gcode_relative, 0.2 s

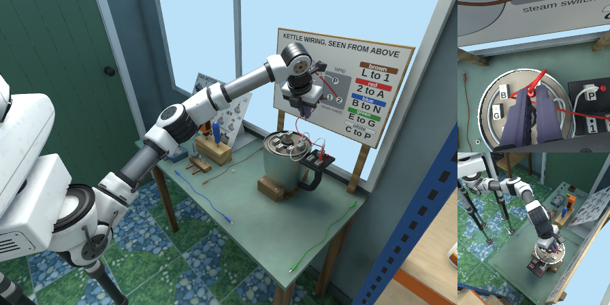R 926 213 324, 39 23 -89, 50 -86 0, 7. Base. Camera 503 -428 726, 19 78 -60, 96 -27 -5

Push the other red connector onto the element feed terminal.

G91 G1 X5.3 Y4.3 Z-31.2 A0.0 B0.0 C0.0 S0.4
